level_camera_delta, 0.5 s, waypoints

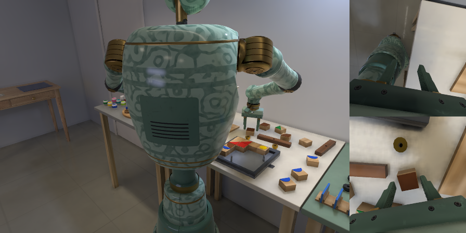R 417 588 1208, 0 100 -1, -91 0 42, 58. L -38 542 1092, 0 100 1, 77 -1 64, 49. Base. Camera 628, -2 38 92, 100 4 0

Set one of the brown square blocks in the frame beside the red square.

R499514501500501500475 L500500500500500500501 B500500500
